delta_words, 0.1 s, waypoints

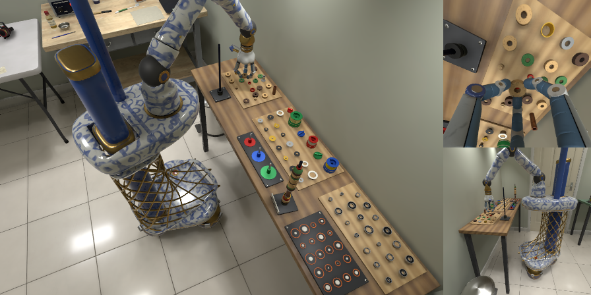R 110 895 1124, 0 100 0, 94 0 34, 25, tips 0 -21 146, 18 10 146, -17 10 146. Base. Camera 1760, -1 81 59, 100 1 0

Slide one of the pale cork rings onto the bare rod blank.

R left 37 up 91 near 13 cw 13 close 15t500510496i487492494m513492493 B500500500
